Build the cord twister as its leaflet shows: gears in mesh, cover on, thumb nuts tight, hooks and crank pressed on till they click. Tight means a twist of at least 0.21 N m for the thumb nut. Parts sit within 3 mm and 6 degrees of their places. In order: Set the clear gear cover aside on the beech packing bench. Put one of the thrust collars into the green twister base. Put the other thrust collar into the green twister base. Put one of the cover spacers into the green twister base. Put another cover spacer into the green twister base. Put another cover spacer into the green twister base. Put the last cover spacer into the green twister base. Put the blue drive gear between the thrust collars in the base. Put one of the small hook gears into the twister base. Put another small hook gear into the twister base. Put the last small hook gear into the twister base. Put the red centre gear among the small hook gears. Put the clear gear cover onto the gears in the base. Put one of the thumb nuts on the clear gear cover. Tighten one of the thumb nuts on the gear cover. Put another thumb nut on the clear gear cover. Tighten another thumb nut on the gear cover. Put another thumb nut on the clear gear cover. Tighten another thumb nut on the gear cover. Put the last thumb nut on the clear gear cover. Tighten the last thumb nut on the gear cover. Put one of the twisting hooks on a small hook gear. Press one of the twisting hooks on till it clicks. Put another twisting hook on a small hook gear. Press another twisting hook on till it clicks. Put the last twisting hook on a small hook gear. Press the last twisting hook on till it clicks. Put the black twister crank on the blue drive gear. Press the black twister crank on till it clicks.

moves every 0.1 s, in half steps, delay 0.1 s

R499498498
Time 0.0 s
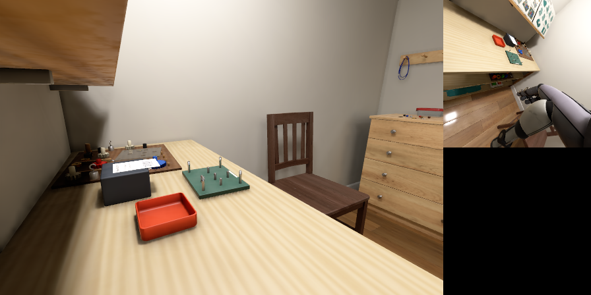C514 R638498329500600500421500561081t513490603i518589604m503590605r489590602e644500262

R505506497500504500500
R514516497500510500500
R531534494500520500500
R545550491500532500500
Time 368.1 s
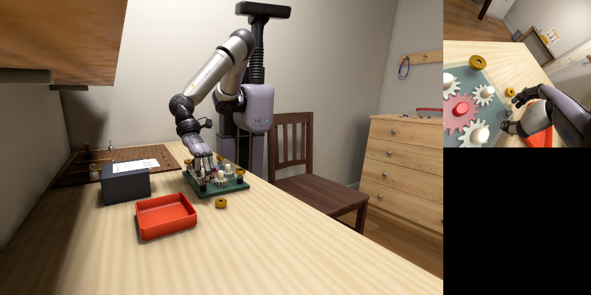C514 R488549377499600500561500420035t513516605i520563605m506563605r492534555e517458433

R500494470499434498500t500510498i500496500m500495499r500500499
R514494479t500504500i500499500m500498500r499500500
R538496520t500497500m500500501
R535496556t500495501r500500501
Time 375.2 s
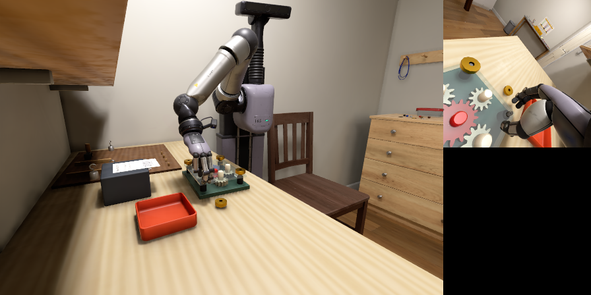C514 R488549377500600500550500413036t513515605i520564605m505563605r492534555e517458433

hold
Rt500504500i500497500m500496500
Rt500505500i500496500m500495500
Rt500505500i500496500m500495500
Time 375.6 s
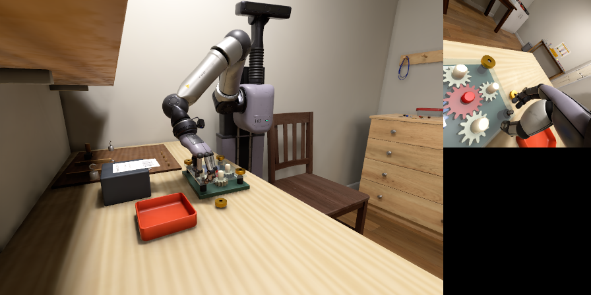C514 R488549378500600500569500427034t513516605i520563605m505562605r492534555e513459431

Rt500504500i500496500m500495500
Rt500504500i500496500m500495500
Rt500504500i500496500m500495500
Rt500504500i500496500m500495500
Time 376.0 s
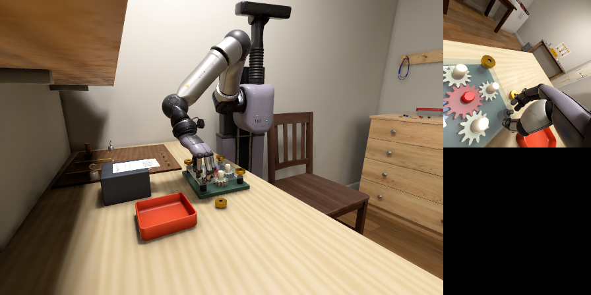C514 R488549378500600500568500427022t513522605i520558605m505556605r492534555e513459431

Rt500504500i500496500m500495500
Rt500505500i500496500m500495500
Rt500505500i500496500m500495500
Rt500505500i500496500m500495500
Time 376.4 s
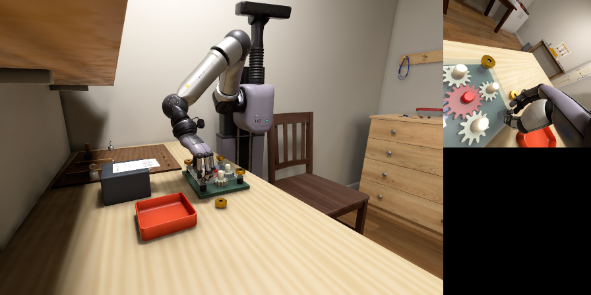C514 R488549378500600500568500427012t513527605i520553605m505549605r492534555e513459431

Rt500505500i500496500m500495500
Rt500505500i500496500m500495500
Ri500496500
Rt500500499i500496500
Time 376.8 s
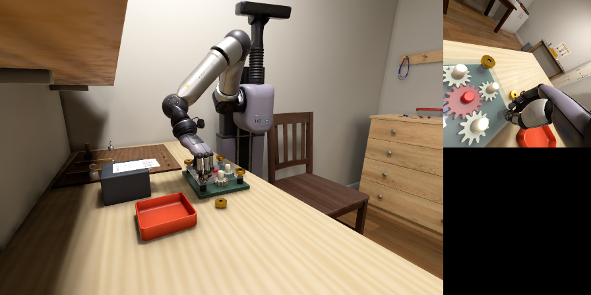C514 R488549378500600500568500427002t513532605i520548605m505544606r492534555e513459431

Rt500507498i500498499m500497498
Rt501517493i499494497m499493495r500500498
Rt503527488i498490495m499489493
R503496501500504500500t503528485i497488494m499490494r500500497
